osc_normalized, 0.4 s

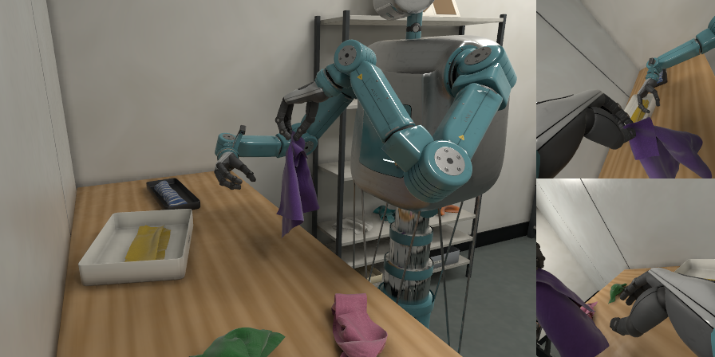R 490 -115 206, -39 85 -34, 91 42 0, 36, tips 15 21 124, 21 73 125, 4 73 125. L 419 49 352, 14 -16 -98, -63 75 -21, 0, tips 16 -41 123, 20 -57 125, 4 -56 124. Base. Camera 839 913 532, -36 -89 -29, -92 38 -2

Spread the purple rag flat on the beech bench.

[0.000, 0.000, 0.000, 0.000, 0.000, 0.000, 0.25, 0.000, 0.000, 0.000, 0.000, 0.000, 0.000, 0.000, 0.000, 0.000, 0.000, 0.000, 0.000, 0.000, 0.000, 0.000, 1.00, 0.000, 0.000, 0.000, 0.000, 0.000, 0.000, 0.000, 0.000, 0.000, 0.000, 0.000, 0.000]
